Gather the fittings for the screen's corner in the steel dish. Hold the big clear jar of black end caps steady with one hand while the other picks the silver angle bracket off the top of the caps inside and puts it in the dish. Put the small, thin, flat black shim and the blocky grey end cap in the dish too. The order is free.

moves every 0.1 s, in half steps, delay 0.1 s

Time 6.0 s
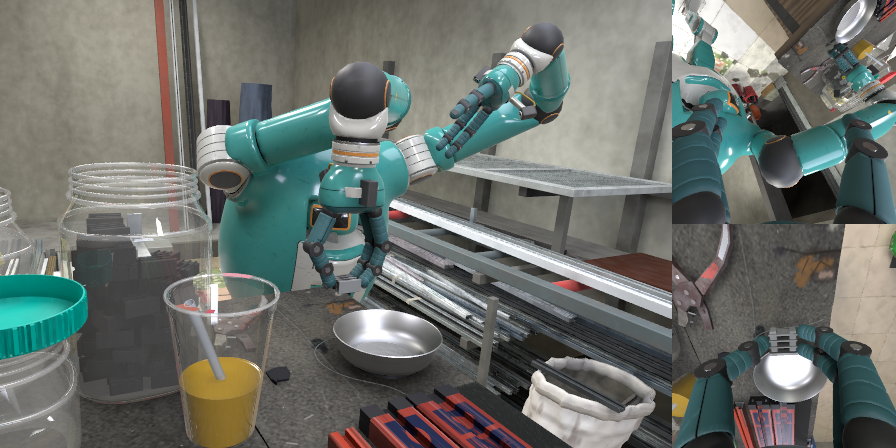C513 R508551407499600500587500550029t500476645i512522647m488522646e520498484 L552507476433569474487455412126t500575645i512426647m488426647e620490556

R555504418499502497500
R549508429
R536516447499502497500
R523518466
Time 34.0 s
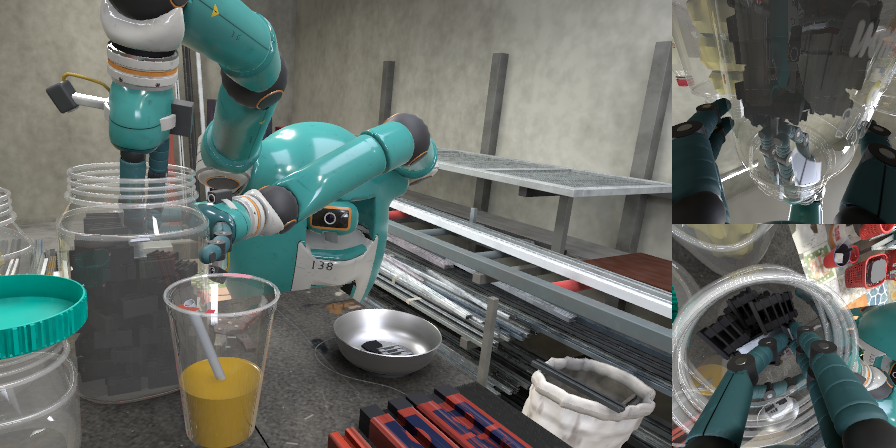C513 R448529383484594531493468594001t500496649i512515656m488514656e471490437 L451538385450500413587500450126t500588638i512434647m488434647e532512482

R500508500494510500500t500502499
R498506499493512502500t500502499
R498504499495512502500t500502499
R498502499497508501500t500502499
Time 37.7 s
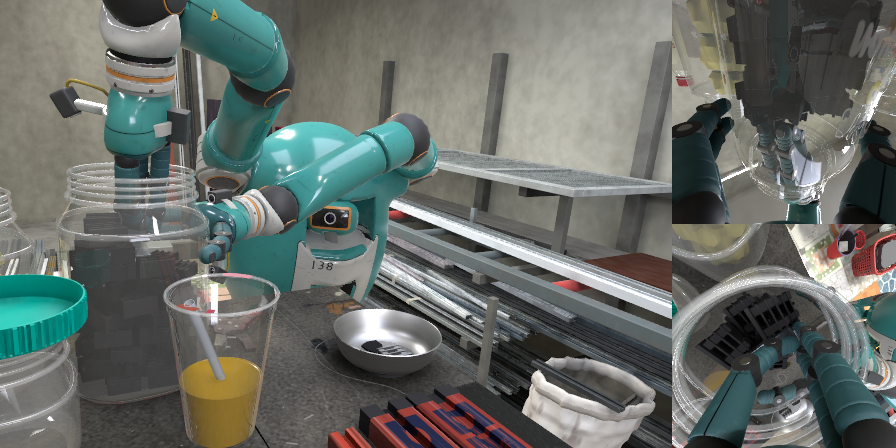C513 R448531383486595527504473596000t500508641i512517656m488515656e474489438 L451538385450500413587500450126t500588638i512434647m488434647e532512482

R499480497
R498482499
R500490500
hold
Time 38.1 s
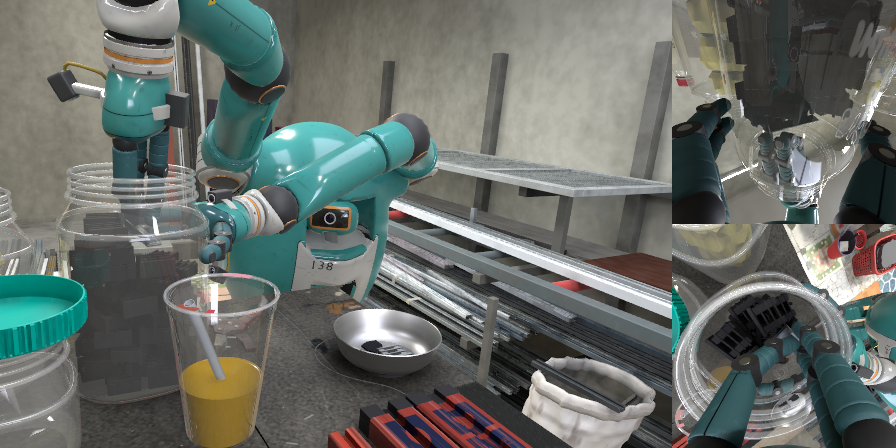C513 R448527382486595527504474596000t500508641i512517656m488515657e472488438 L451538385450500413587500450126t500588638i512434647m488434647e532512482

hold
hold
R500480500495500496500
R499458497489500494500
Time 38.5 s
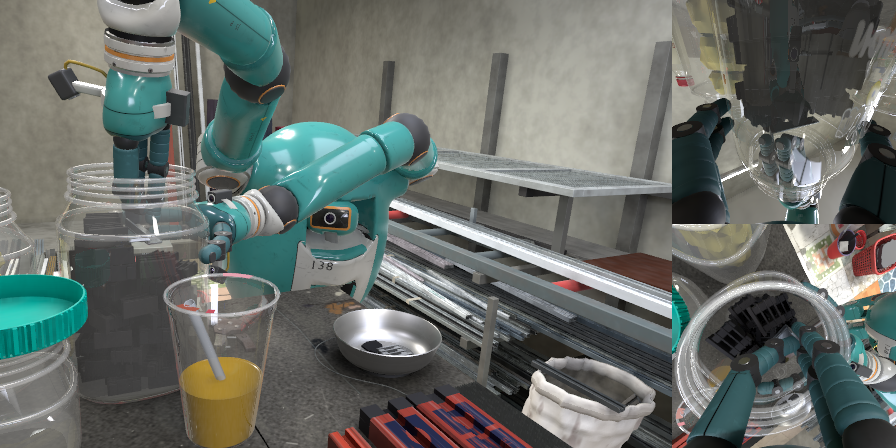C513 R448527382486595526504474596000t500509641i512517656m488515657e472488438 L451538385450500413587500450126t500588638i512434647m488434647e532512482

R498444499486502493500
R498440499486502493500
R499428497484504492500
R503420499482508491500
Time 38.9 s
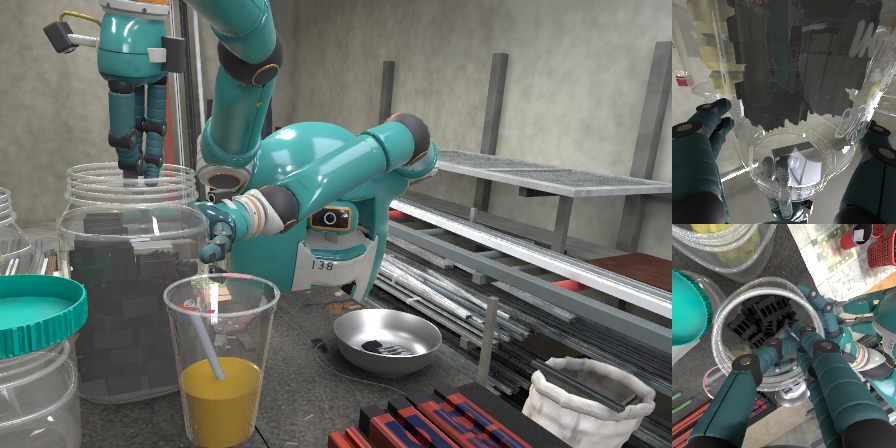C513 R448516382491598518504483598000t500508641i512517656m488515657e469482441 L451538385450500413587500450126t500588638i512434647m488434647e532512482

R518420502482514491500e473464522
R537432509484520492500
R562464516489526494500
R586498521495530496500
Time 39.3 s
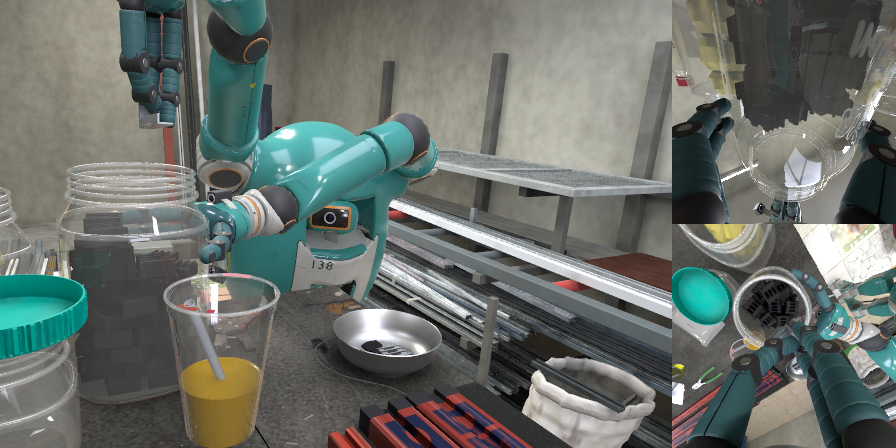C513 R453499383498600504515496599000t500508641i512517656m488515657e464474446 L451538385450500413587500450126t500588638i512434647m488434647e532511482

R595514524499532497500
R593518525499532497500
R591518525499532497500
R593520525501530498500
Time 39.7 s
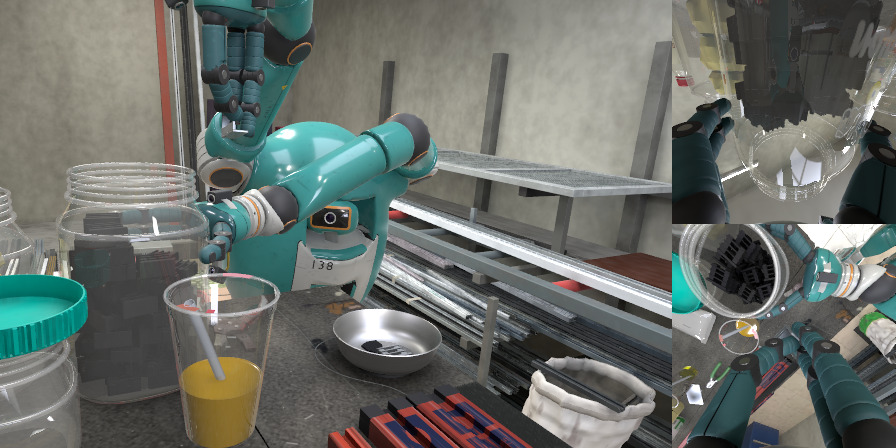C513 R473502388501600502538498592000t500509641i512517656m488515657e479473454 L451538385450500413587500450126t500588638i512434647m488434647e532512482

R591524525501530498500e552510532
R587532523501530498500
R580542521503528497500
R571554515503526497500
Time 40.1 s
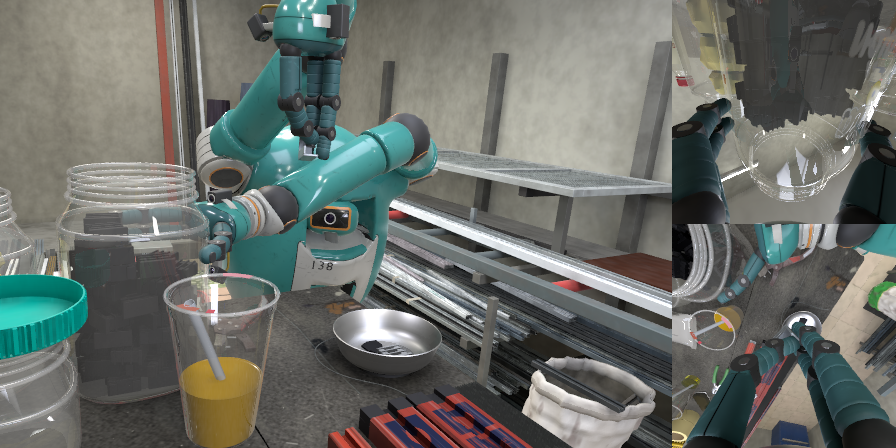C513 R493507393503600501558497582000t500509641i512517656m488515657e492476461 L451538385450500413587500450126t500588638i512434647m488435647e532512482

R560566511504522499500
R549572512506518500500
R537578505507516498500
R529580502507514498500
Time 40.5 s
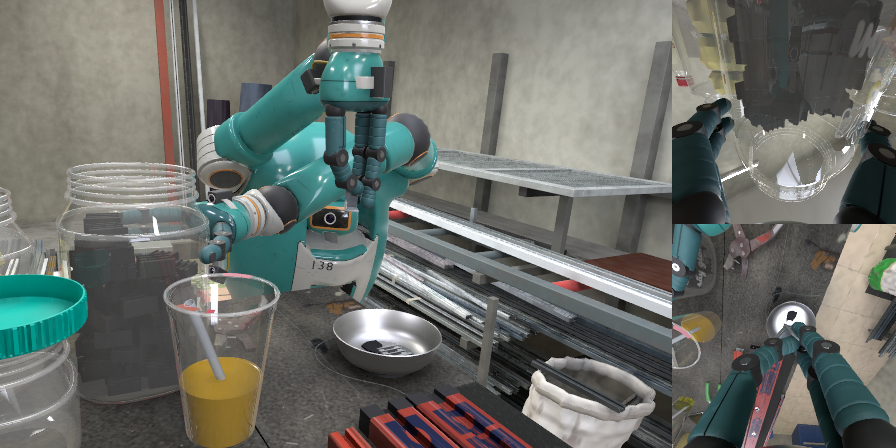C513 R506522395504600505570494571000t500508641i512517656m488515657e501483465 L451538385450500413587500450126t500588638i512434647m488435647e532512482

R525582501506512500500
R523582502506510500500e521532501
R521580501507510498500e517532500
R519572501505510498500e516530497
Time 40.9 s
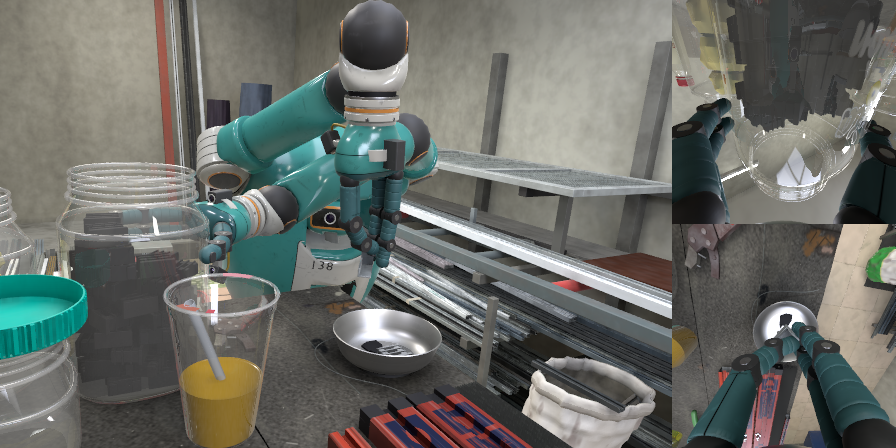C513 R511540395505599509576490564000t500509641i512517656m488515657e507491465 L451538385450500413587500450126t500588638i512434647m488435647e532512482

R515558501504508499500e508518495
R513538500502506501500e501500498
R506522500e499500497
R502506501e499498502
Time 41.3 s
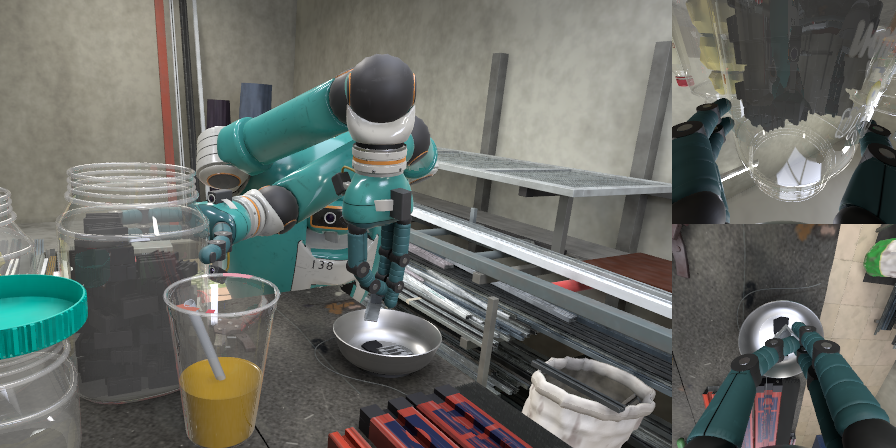C513 R514551395506599511579488560000t500509641i512517656m488515657e509495464 L451538385450500413587500450126t500588638i512434647m488435647e532512482

hold
hold
hold
hold
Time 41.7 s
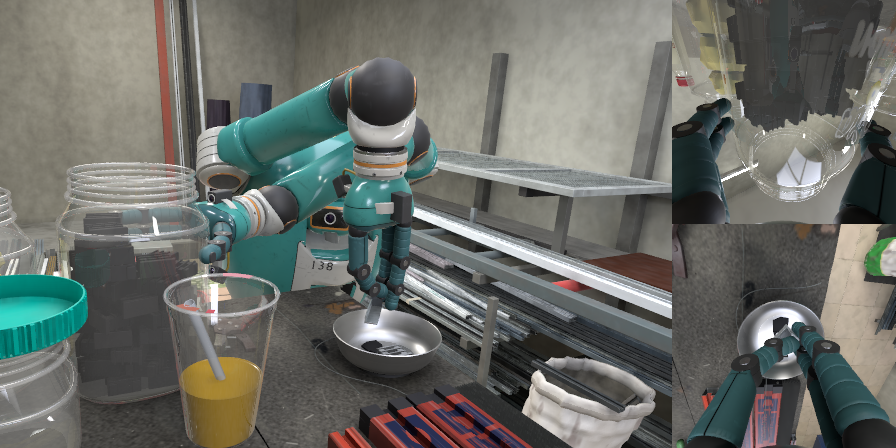C513 R514551395506599511579488560000t500508641i512517656m488515657e509495464 L451538385450500413587500450126t500588638i512434647m488435647e532512482

R500516500503500499500
R500532500504500499500e497504490
R498540499506500500500
R498536499504500499500e496506488
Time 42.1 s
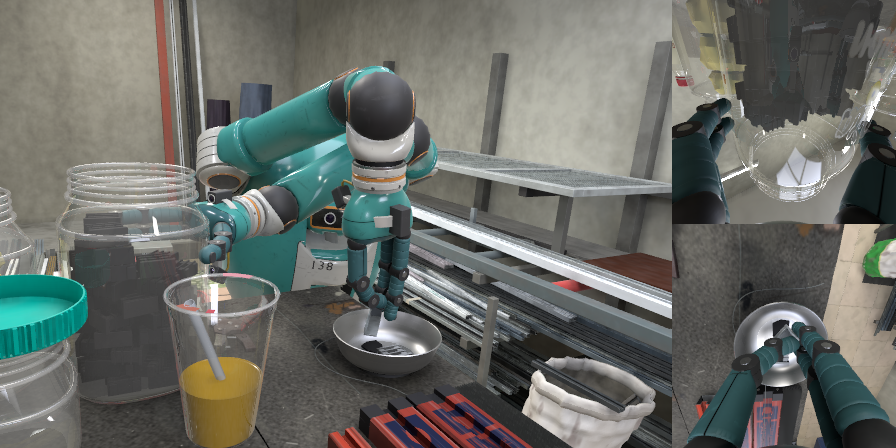C513 R514555395507599513579487559000t500508641i512517656m488515657e509495463 L451538385450500413587500450126t500588638i512434647m488435647e532512482

R498536499504500499500e496508488
R500530500e493500489
R500518500503500499500e494498494
hold
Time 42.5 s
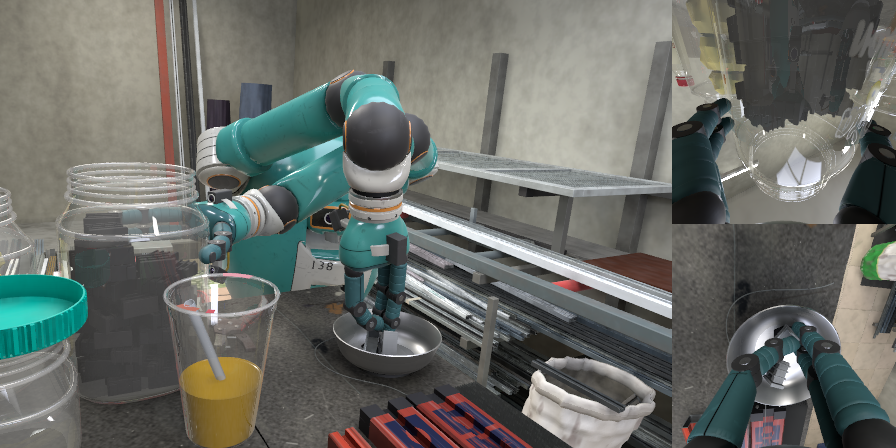C513 R514562395507598516579485559000t500509641i512517656m488515657e507496461 L451538385450500413587500450126t500588638i512434647m488435647e532512482

hold
hold
Rt500495503i500499500m500499500
Rt500497501i500500501m500499500
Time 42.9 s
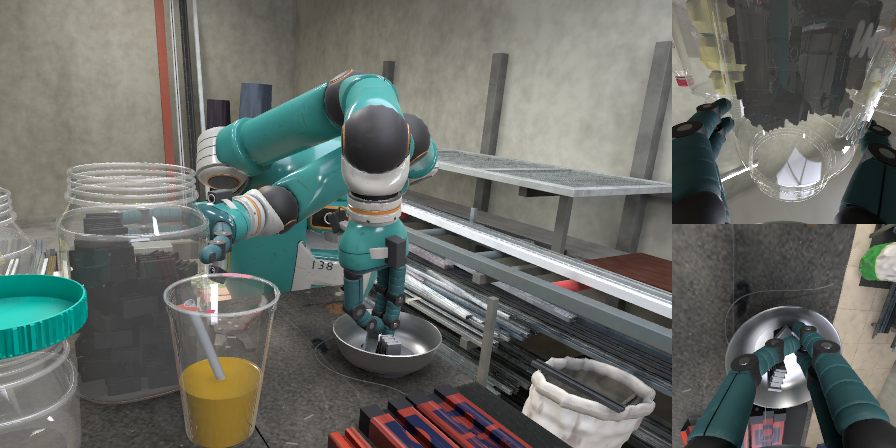C513 R514563395507598517579484559000t500509641i512517656m488515657e507496460 L451538385450500413587500450126t500588638i512434647m488435647e532512482

Rm500499500
Rt500498501m500501500
Rt500498501i500499499m500501500
Rt500498500
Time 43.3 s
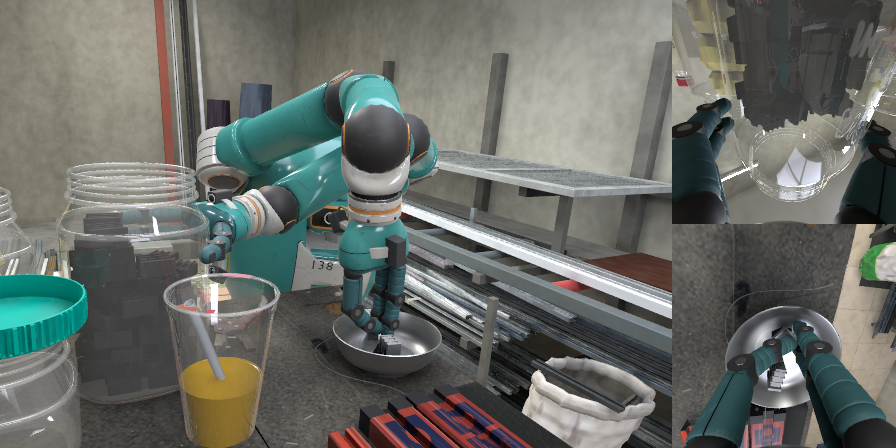C513 R514563395507598517579484559000t500505643i512519657m488515657e507496460 L451538385450500413587500450126t500588638i512435647m488435647e532512482

Rt500498500
Rt500498500
Rt500498500
Rt500498500
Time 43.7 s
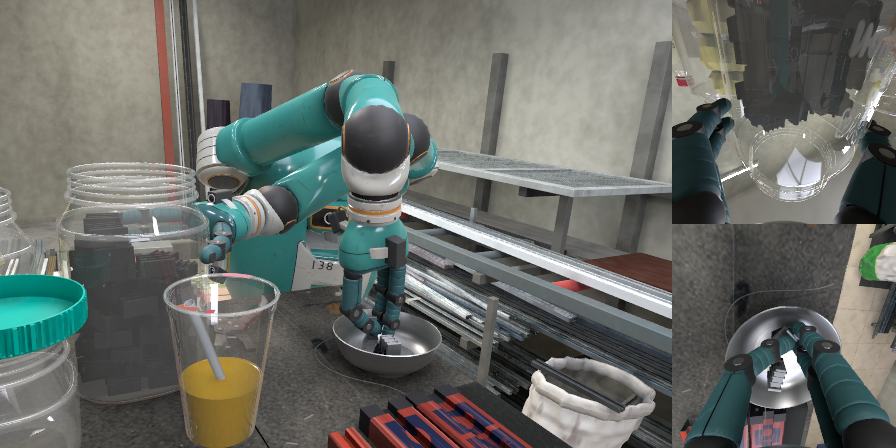C513 R514563395507598517579484559000t500503643i512517656m488515657e507496460 L451538385450500413587500450126t500588638i512434647m488435647e532512482

hold
hold
R501478498t500501499e499498502 Lt500496502i500504501m500504501
R501456498e503502503 Lt500501500i500500501m500500501
R498442499t500502498e502502505 Lt500502500i500498500m500498500
